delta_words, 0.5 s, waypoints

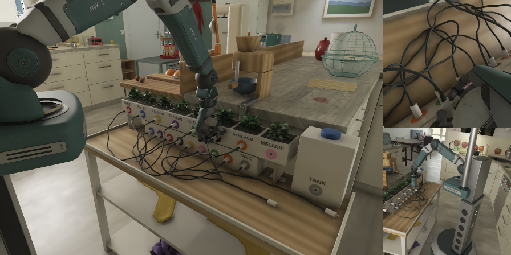R 89 399 827, 61 77 -16, -71 63 31, 12, tips 21 28 106, 18 66 107, 6 44 68. Base. Camera 504, 0 39 92, 100 1 0

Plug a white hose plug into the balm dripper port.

R left 6 up 2 near 6 tipaway 9 cw 2 tipright 8 open 1t497500501i499500500m500500505 B500500500
